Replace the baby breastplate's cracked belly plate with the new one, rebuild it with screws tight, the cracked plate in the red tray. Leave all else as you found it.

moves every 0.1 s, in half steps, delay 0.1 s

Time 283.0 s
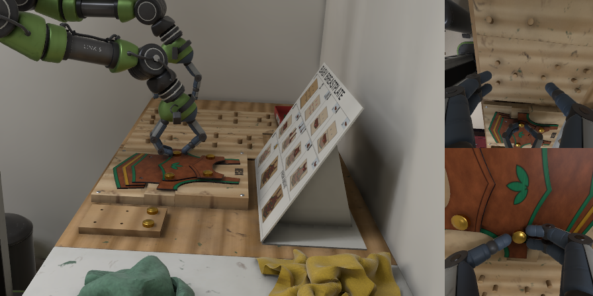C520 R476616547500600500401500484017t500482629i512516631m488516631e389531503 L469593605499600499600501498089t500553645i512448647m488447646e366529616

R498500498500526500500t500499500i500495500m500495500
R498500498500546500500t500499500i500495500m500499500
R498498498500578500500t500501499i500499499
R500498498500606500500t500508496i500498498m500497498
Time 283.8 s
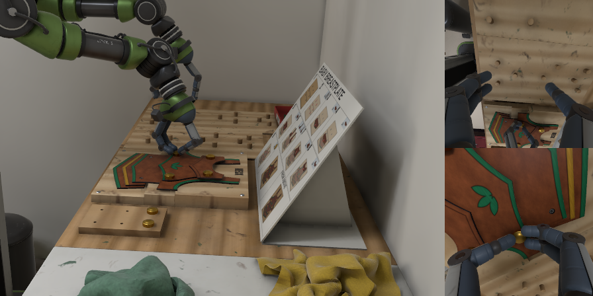C520 R475616547499600501424499565009t500487627i512512630m488515632e399530510 L469593605499600499600501498089t500553645i512448647m488447646e366529616

R498500498500636500500t500508496m500490495
R498500498500636502500t500509495i500492495m500490494
R498500498500636502500m500489494
R498500498500636502500
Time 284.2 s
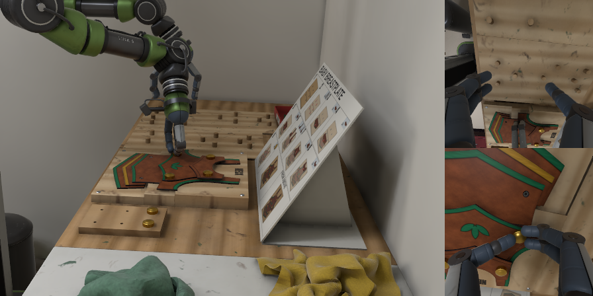C520 R475616547501600501502499600009t500487627i512512630m488515632e410528518 L469593605499600499600501498089t500553645i512448647m488447646e366529616

R496500498500636502500
R496500498500636502500t500510494i500491495m500488493
R496500496500636502500
R496500496502636502500
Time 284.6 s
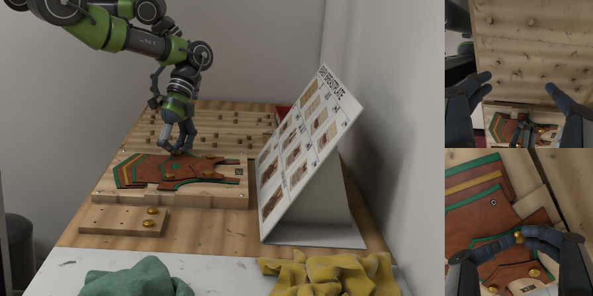C520 R475616547501600500564500577009t500487627i512512630m488515632e419525520 L469593605499600499600501498089t500553645i512448647m488447647e366529616

R496500496502636502500
R496500496502636500500
R496500496502636500500
R496500496502634500500
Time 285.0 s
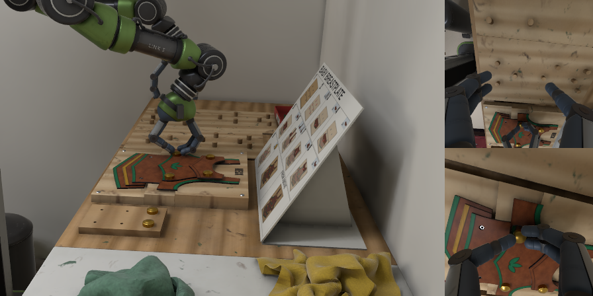C520 R475616548501600499600499500009t500487627i512512631m488515632e420525516 L469593605499600499600501498089t500553645i512448647m488447646e366529616

R496500496502618502500
R496500496502598502500
R494500496502584500500
R494500496502578498500
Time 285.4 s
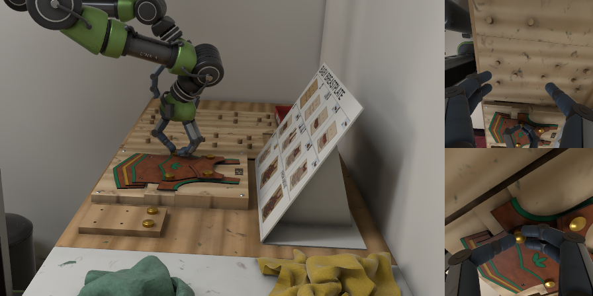C520 R476616548500600499585500448009t500487627i512512631m488515632e415527512 L469593605499600499600501498089t500553645i512448647m488447646e366529616

R494500496502576498500
R494500496502574498500
R494500498502574500500
R494500498502570500500
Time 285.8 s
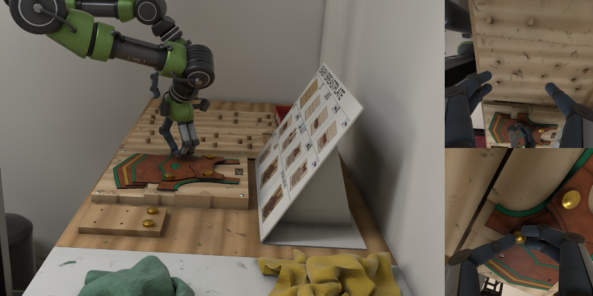C520 R476616547500600499552499415009t500487627i512512631m488515632e408529509 L469593605499600499600501498089t500553645i512448647m488447646e366529616

R494500498502552500500
hold
R492500498502512498500
hold
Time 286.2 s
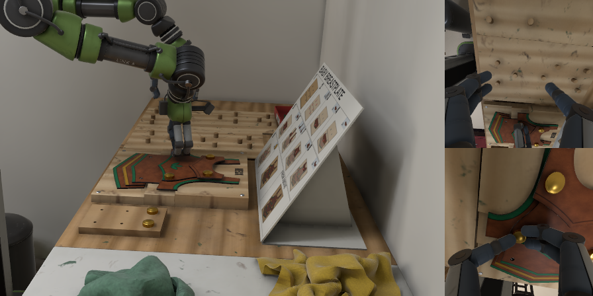C520 R476616547499600499532500405009t500487627i512512631m488515632e404530508 L469593605499600499600501498089t500553645i512448647m488447646e366529616

hold
hold
R498498500500500500500
hold
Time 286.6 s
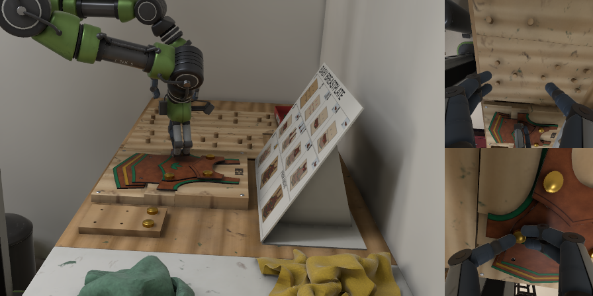C520 R476616547500600499532500405009t500487627i512512631m488515632e404530508 L469593605499600499600501498089t500553645i512448647m488447646e366529616

hold
hold
R498498500500500500500
hold
hold
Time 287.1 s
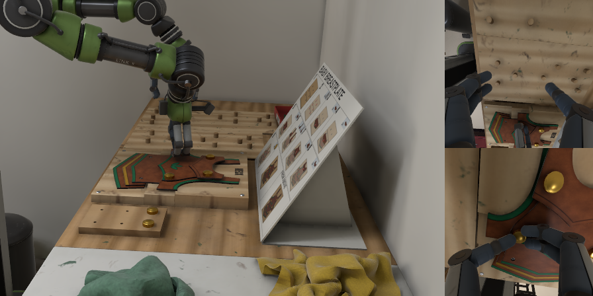C520 R476616547499600499533499405009t500487627i512512631m488515632e405530508 L469593605499600499600501498089t500553645i512448647m488447646e366529616

hold
Rt500507496i500493496m500491495
Rt500502499i500498499m500497499
Rt500499500i500501500m500501500
Rt500497500i500503500m500503500
Rt500496500i500504500m500504500
Rt500495501i500506500m500505500
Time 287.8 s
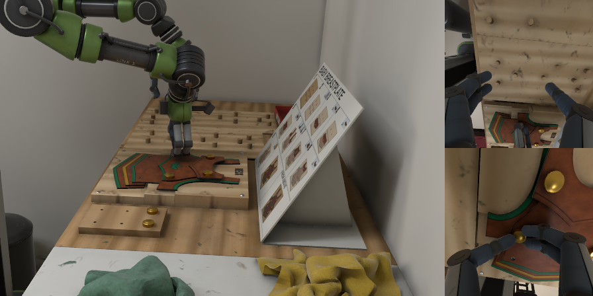C520 R476616547498600499532499405014t500485627i512514631m488517632e405530508 L469593605499600499600501498089t500553645i512448647m488447646e366529616

Rt500496501i500507500m500503499
Rt500496502i500505500
hold
hold
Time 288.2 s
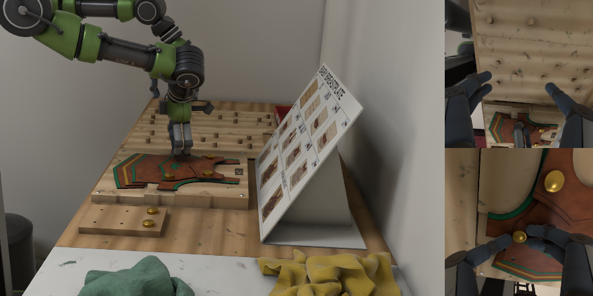C520 R476616547499600499532499405023t500480629i512520631m488520631e405530508 L469593605499600499600501498089t500553645i512448647m488447646e366529616

hold
Rt500499500
R498498498502494498500
R494492498502472498500
R492484498502442498500
R494474496500408500500
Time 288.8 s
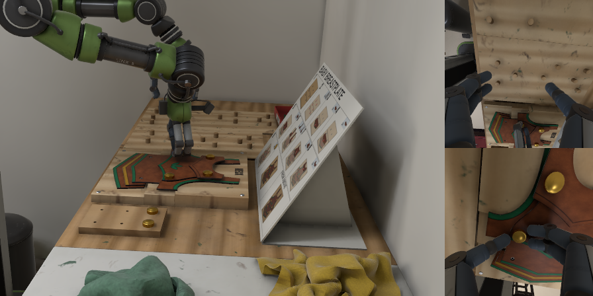C520 R476615547500600500540500408024t500479629i512520631m488520631e405530508 L469593605499600499600501498089t500553645i512448647m488447646e366529616

R495468486500386500500
R497472456500380500500
R493480420500382498500
R489490386497386488500
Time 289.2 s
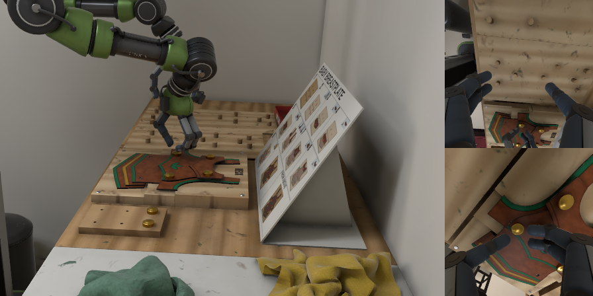C520 R475611542502600500590499456024t500479629i512520631m488520631e411529510 L469593605499600499600501498089t500553645i512448647m488447647e366529616

R486496367497390480500
R482498355495390480500
R483498353491392488500
R487498352488390507500
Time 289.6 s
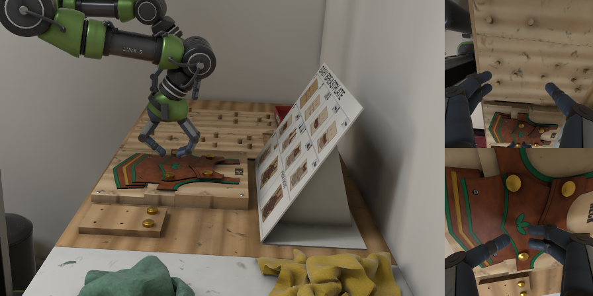C520 R473610519511599503598488518024t500479629i512520631m488520631e402530506 L469593605499600499600501498089t500553645i512448647m488447646e366529616

R492500354487390521500
R494500354487390519500
R491500352491392511500
R485500351494392502500
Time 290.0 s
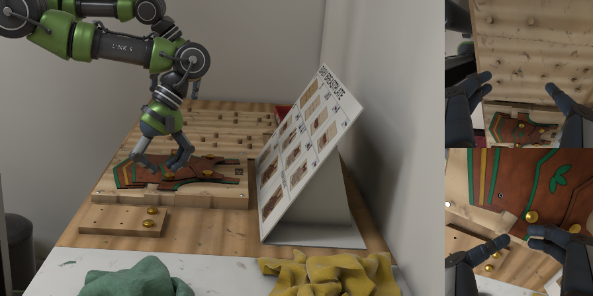C520 R472610498501600502574497567024t500479629i512520631m488520631e401531504 L469593605499600499600501498089t500553645i512448647m488447646e366529616

R485500353494390500500
R484504361496388498500
R489514376496388498500
R493534414496392498500
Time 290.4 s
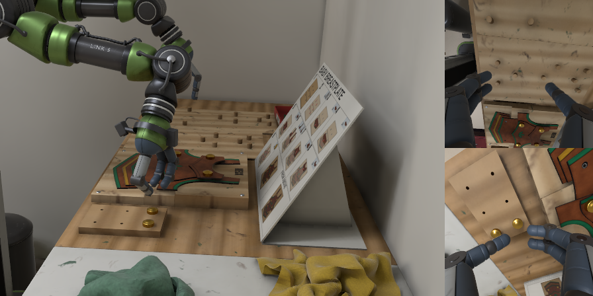C520 R470611475499600502521498598024t500479629i512520631m488520631e391531503 L469593605499600499600501498089t500553645i512448647m488447646e366529616

R497552454496398496500
R499558484496408496500
R500550496498418496500
R498536500500430496500
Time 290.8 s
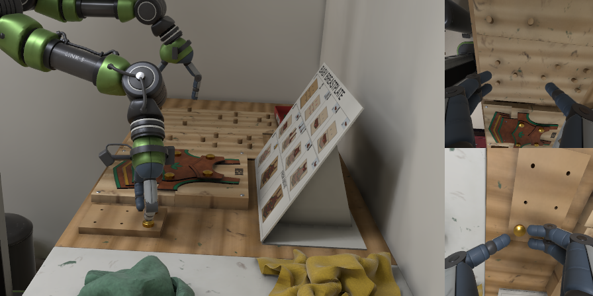C520 R470619466498600501464499593024t500479629i512520631m488520631e386531504 L469593605499600499600501498089t500553645i512448647m488447647e366530616

R498526500500442496500
R498514500500462496500
hold
Rt500498502
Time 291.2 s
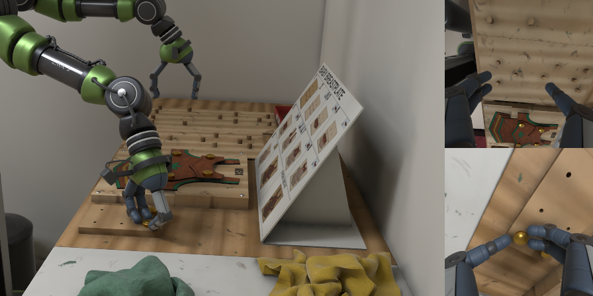C520 R470622466500600500437500577023t500480628i512520630m488520630e384531505 L469593605499600499600501498089t500553645i512448647m488447647e366529616

hold
Rt500498503
Ri500499501m500500501
Rt500503502i500495501m500495501
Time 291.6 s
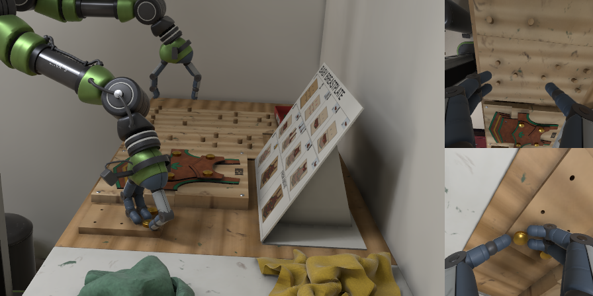C520 R470622466501600499436501577022t500480628i512520630m488520630e384531505 L469593605499600499600501498089t500553645i512448647m488447646e366529616

R498510504i500495500m500495500
Rt500504501i500495500
Rt500505497i500496497m500496497
Rt500510493i500493495m500491495
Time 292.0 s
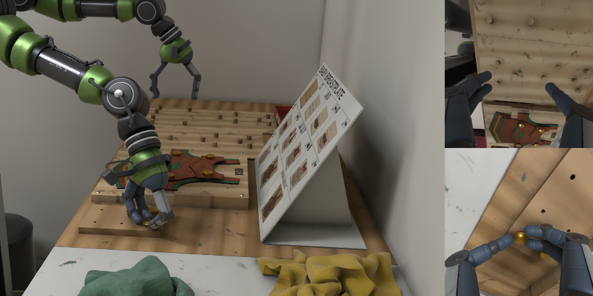C520 R470622466501600499436501577015t500484628i512515630m488517630e384531505 L469593605499600499600501498089t500553645i512448647m488447646e366529616

Rt500509494
Rt500509495i500494497m500491496
Rt500510494i500492496m500489495
Rt500511494
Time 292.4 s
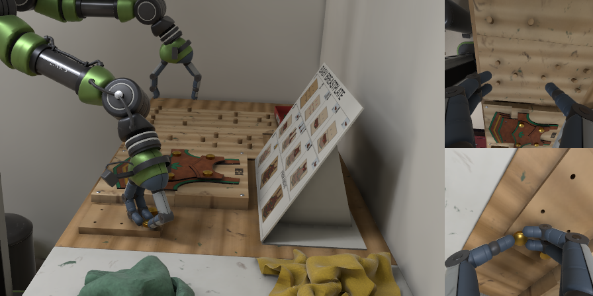C520 R470623466500600500436500577012t500486625i512514629m488516629e384531505 L469593605499600499600501498089t500553645i512448647m488447646e366530616

Rt500512494i500490496m500487495
R498504502i500490495
R498502502
R498496502
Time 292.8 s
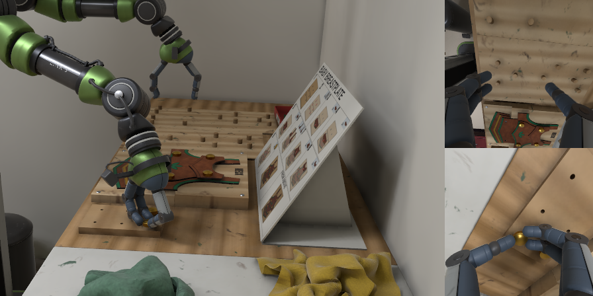C520 R470622466500600500436500577012t500486625i512514629m488516630e384531505 L469593605499600499600501498089t500553645i512448647m488447646e366529616

R498490502
R498482502t500509496i500490495
R498474500t500507498i500491495m500488493
R498468502500500500500t500505499i500492495
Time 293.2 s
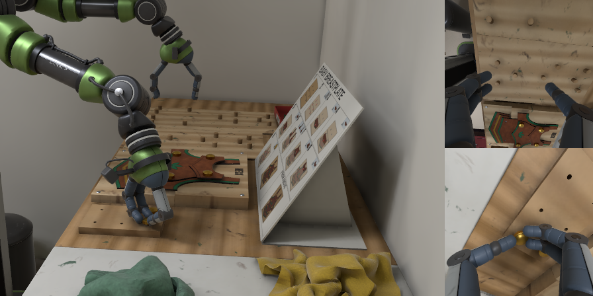C520 R470620466500600500436500577011t500487625i512514630m488517631e383531506 L469593605499600499600501498089t500553645i512448647m488447646e366530616

R498464502t500504499m500489494
R495464512500494500500t500504499i500494496m500490494
R492466527500488500500t500503499m500491495
R487470551500478500500t500503499i500495497m500492495
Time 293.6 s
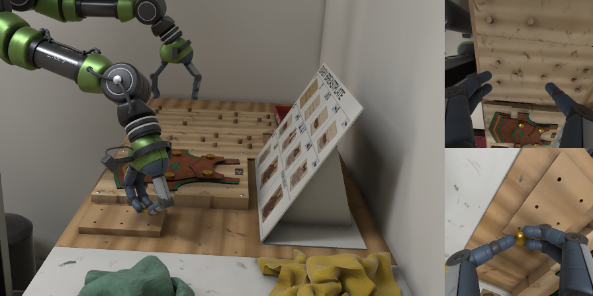C520 R469615468500600500434500575012t500486627i512514630m488516631e380531507 L469593605499600499600501498089t500553645i512448647m488447647e366530616

R482472571500470500500t500503499i500496497m500493495
R477478589500462500500
R476484598500458500500i500497498m500493496
R476492602502454500500
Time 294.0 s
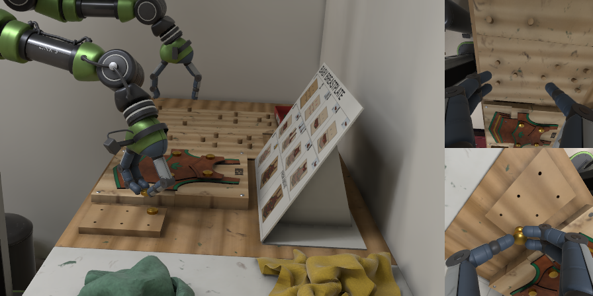C520 R467611481500600499421500561013t500485628i512514629m488516630e371529507 L469593605499600499600501498089t500553645i512448647m488447646e366529616

R476496602502454500500t500505498m500493496
R476498602502454500500
R476500602502456500500
R478502597502458500500
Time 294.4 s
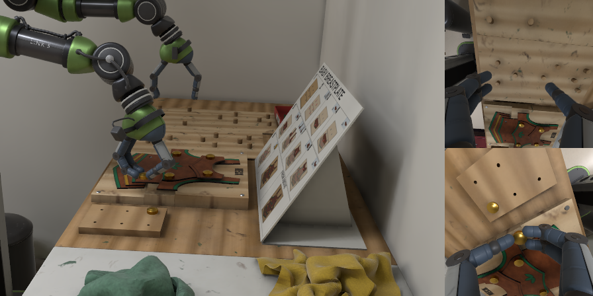C520 R463610498500600499408500538013t500485628i512514630m488516630e365528503 L469593605499600499600501498089t500553645i512448647m488447646e366529616

R479506591502460500500
R482512573502468500500
R487516553502476500500
R492520531502486500500
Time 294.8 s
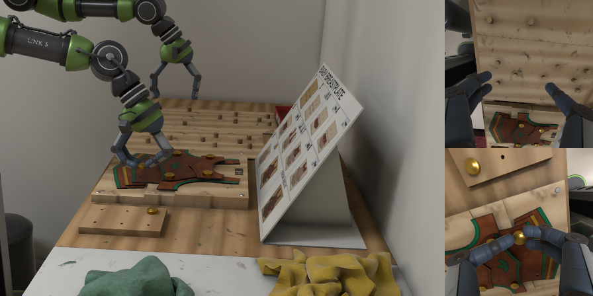C520 R460612511500600500402500519013t500485628i512514630m488516630e363527498 L469593605499600499600501498089t500553645i512448647m488447646e366529616

R495524516
R498524506
R498524502
R500518500
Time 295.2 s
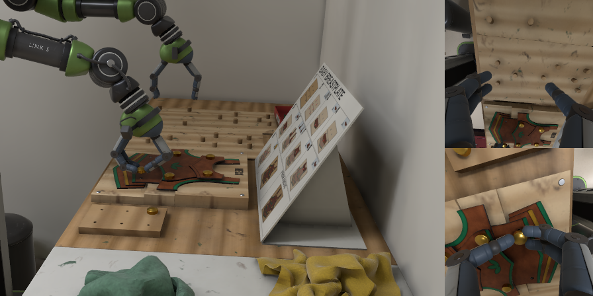C520 R460616513500600500401500516013t500485628i512514630m488516630e365527497 L469593605499600499600501498089t500553645i512448647m488447646e366529616

R498514500
hold
R498504500
hold
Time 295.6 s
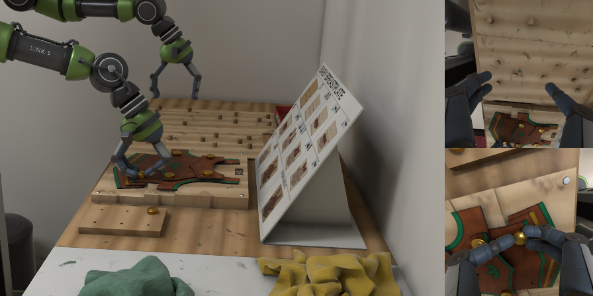C520 R460618513500600500401500516013t500485628i512514630m488516630e365528497 L469593605499600499600501498089t500553645i512448647m488447646e366529616

hold
Rt500506497i500495498m500491495
hold
hold
hold
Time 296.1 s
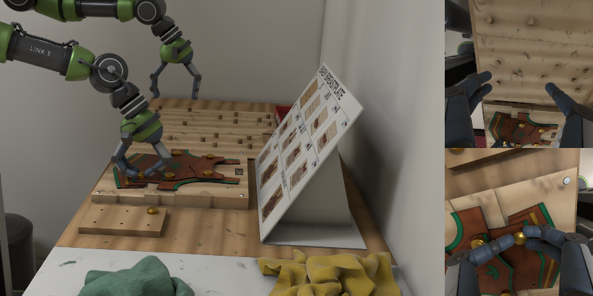C520 R460618513500600500401500516012t500485628i512513630m488516630e365528497 L469593605499600499600501498089t500553645i512448647m488447646e366529616

R500498500
hold
Rt500505498i500496498
hold
hold
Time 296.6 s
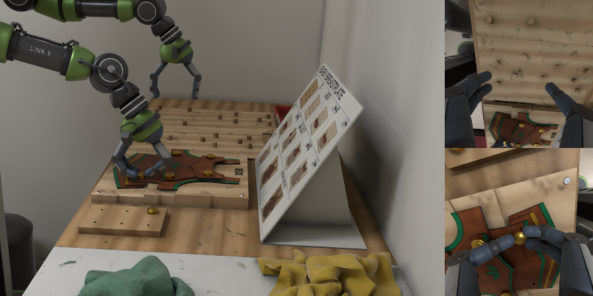C520 R460618513500600500401500516013t500485628i512513630m488516630e365528497 L469593605499600499600501498089t500553645i512448647m488447646e366529616

R500500500500520500500
R500500500500542500500
R500500500500576500500m500492496
R500498500500602500500
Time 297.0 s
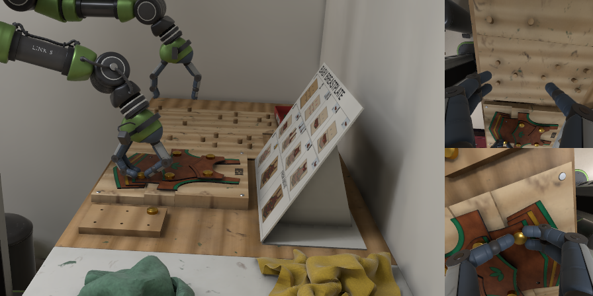C520 R460618513499600501406499535013t500485628i512513630m488516630e367528497 L469593605499600499600501498089t500553645i512448647m488447646e366529616

R500498500498624500500
R500498500498636500500
R500498500498644500500t500505499i500497499
R500498500498646500500
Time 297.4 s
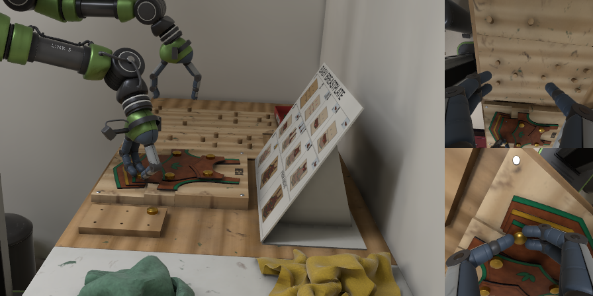C520 R459618513500600501454499589013t500485628i512513630m488516630e377530498 L469593605499600499600501498089t500553645i512448647m488447647e366529616

R498498500498648500500
R498500500498648502500t500504498m500493496
R498500502498648502500t500503499i500498499
R498500502500648502500m500494496
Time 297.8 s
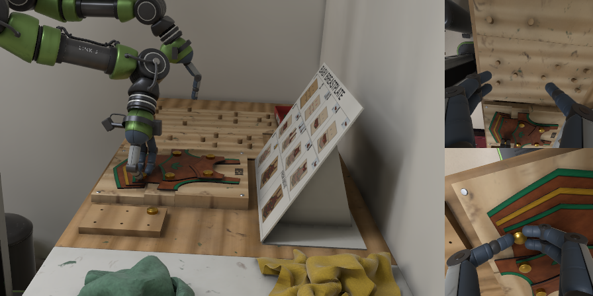C520 R459618513501600501536499593013t500485628i512513630m488516630e389531503 L469593605499600499600501498089t500553645i512448647m488447646e366529616

R498500502500646500500
R498500502502646498500t500503499i500499499
R498500502502646500500m500495497
R498500502502648504500
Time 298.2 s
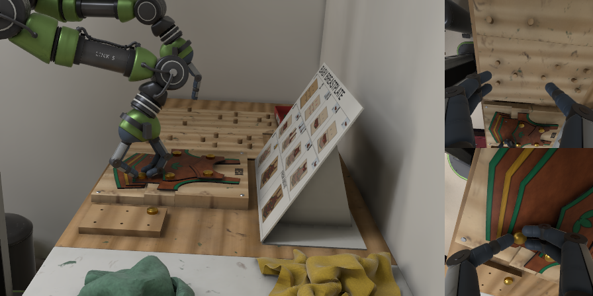C520 R459618514503600500593498536013t500484629i512513630m488516630e395531504 L469593605499600499600501498089t500553645i512448647m488447646e366529616

R500500502502648506500
R500500502502648504500
R500500502502646502500m500494497
R500500502502646500500t500504498
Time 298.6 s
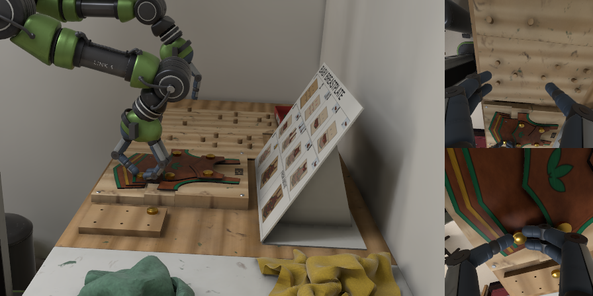C520 R460618514500600499589499454013t500484629i512513630m488516630e394531504 L469593605499600499600501498089t500553645i512448647m488447646e366529616

R500500502502646500500
R500500502502648500500
R500500500502648500500t500505498i500498500m500493497
R500500500500648498500
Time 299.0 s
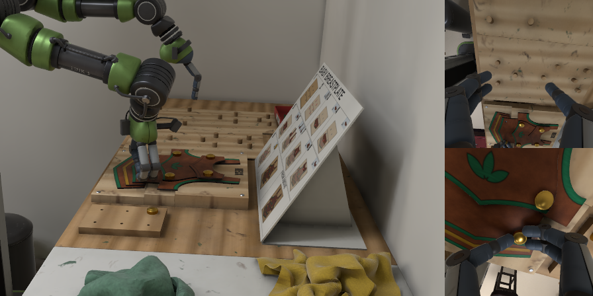C520 R460618514499600500525500403013t500485628i512513630m488516630e384531504 L469593605499600499600501498089t500553645i512448647m488447647e366529616

R500500500500646498500
R500500500500646498500i500498499
R500502500500638498500
R498502500500626498500t500503499m500493497
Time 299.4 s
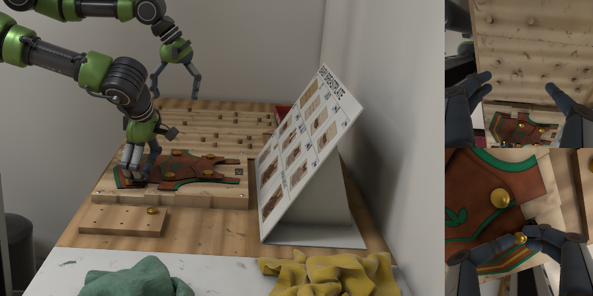C520 R460618514498600500445499417012t500485628i512514630m488516630e372529505 L469593605499600499600501498089t500553645i512448647m488447646e366529616

R498502500500610496500i500499500
R498502500500576496500t500502499m500494497
hold
hold
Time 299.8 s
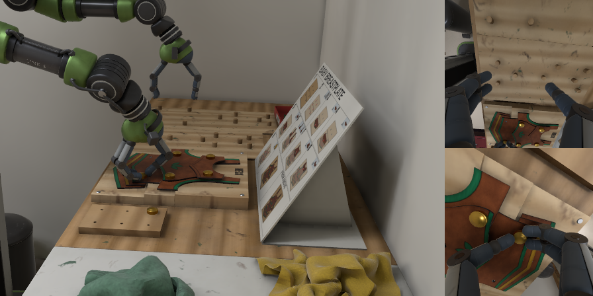C520 R460618514499600500411500454013t500485628i512514630m488516630e366528503 L469593605499600499600501498089t500553645i512448647m488447646e366529616

hold
Rt500503499
hold
Rt500502499i500499500m500497498
R498500502t500499500i500499500m500499500
R498498502500486500500t500498500i500502500m500501500
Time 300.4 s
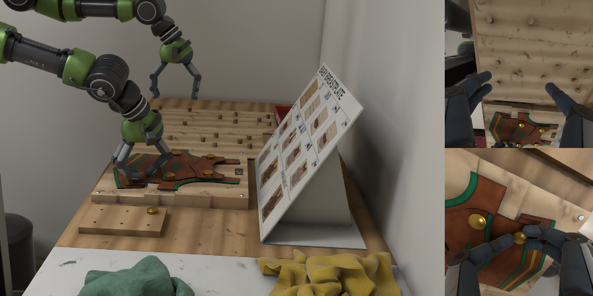C520 R460618514500600500411500455013t500485628i512514630m488516630e365528502 L469593605499600499600501498089t500553645i512448647m488447646e366529616

R498496502500468500500t500497500i500503500m500503500
R498496500498438500500t500496500i500504500m500504500
R498496500498404500500t500497500m500503500
R500496500500378498500i500503500
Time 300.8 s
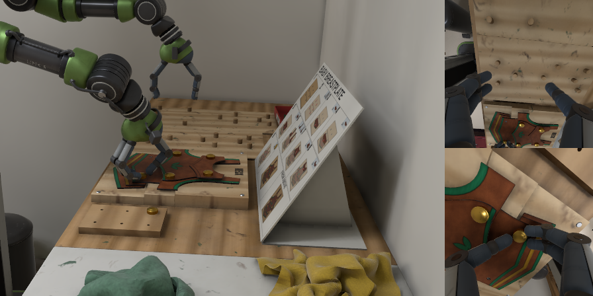C520 R460617514499600499434499425021t500480629i512518630m488520631e368528504 L469593605499600499600501498089t500553645i512448647m488447646e366530616

R500496502502362500500
R500496502502356500500t500499501
R498498500502354500500
R498498500502354500500
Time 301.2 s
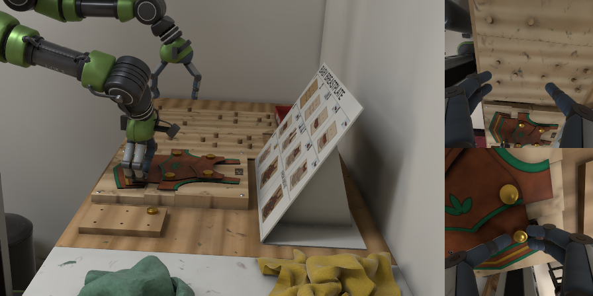C520 R460617514501600500509500400023t500479629i512519630m488520631e379530504 L469593605499600499600501498089t500553645i512448647m488447646e366529616

R496498498500354502500
R496498498498354502500
R496498498498354502500
R496498498498354500500
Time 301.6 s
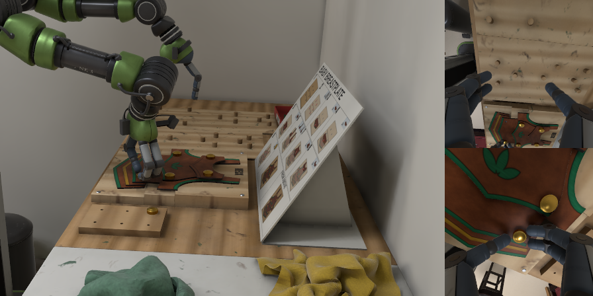C520 R460617514501600500574499433023t500479629i512519630m488520631e391531503 L469593605499600499600501498089t500553645i512448647m488447646e366529616

R496498498498354496500
R496498498498354494500
R498498498498354498500
R500498500496354502500
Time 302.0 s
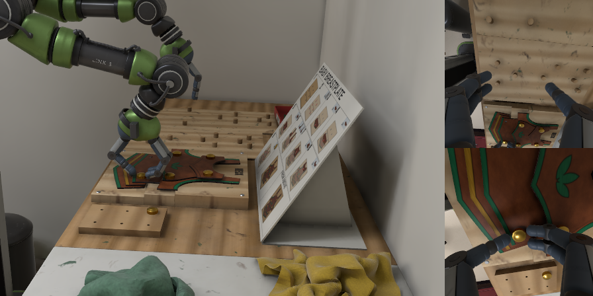C520 R459617513504600501599496510023t500479629i512519630m488520631e394531504 L469593605499600499600501498089t500553645i512448647m488447647e366529616

R500498500496354506500
R500500500496354506500
R498498498496354504500
R498498498498354502500
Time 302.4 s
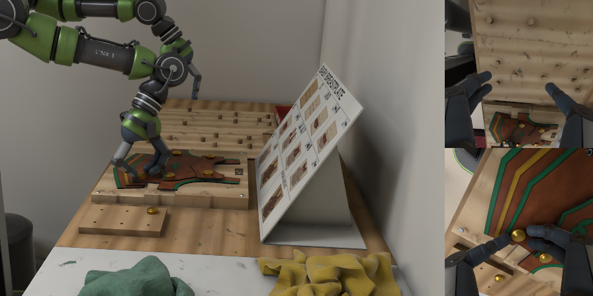C520 R460617513500600501550499587023t500479629i512519630m488520631e392531504 L469593605499600499600501498089t500553645i512448647m488447647e366529616

R498498498498354500500
R498498498500354500500
R498498500500354498500
R500498500500354498500
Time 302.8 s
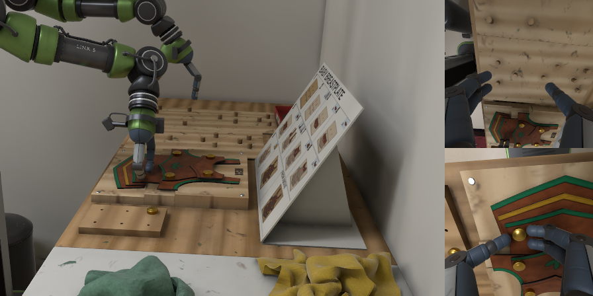C520 R460617513499600501478499598023t500479629i512519630m488520631e382531500 L469593605499600499600501498089t500553645i512448647m488447646e366529616

R500500500500354498500
R498500500500360498500
R498502500500374498500
R496506502502386498500
